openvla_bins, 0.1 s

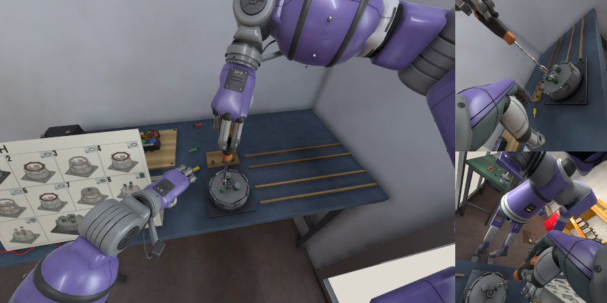R 8 -30 364, -13 65 75, -26 71 -65, 19, tips 20 31 123, 25 62 125, 6 67 125, -10 43 56. L -135 116 497, -8 31 95, -58 76 -30, 70, tips 15 -4 125, 21 -89 125, 4 -89 125, -12 -90 122. Base. Camera 539, 0 -68 -74

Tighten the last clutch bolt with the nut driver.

129 133 128 131 126 130 9 128 128 128 128 128 128 128 128 128 128 128 128 128 128 128 128 128 128 186 128 128 128 128 128 128 128 128 128 128 128 128 128 128 128
